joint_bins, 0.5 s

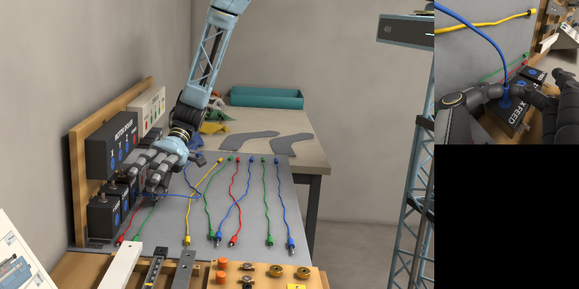R joints 6 83 -6 81 -77 -54 12, 841 65 49, 43 68 -59, 17 58 80, 6, tips 0 -17 158, 30 94 177, 0 12 161, -30 94 177. Torso joints 840. Base. Camera 870 1150 529, -17 -94 -30, -99 17 4

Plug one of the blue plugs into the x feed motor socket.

128 130 127 122 125 128 134 0 128 129 129 128 128 128 128 128 128 128 128 128 128 128 128 128
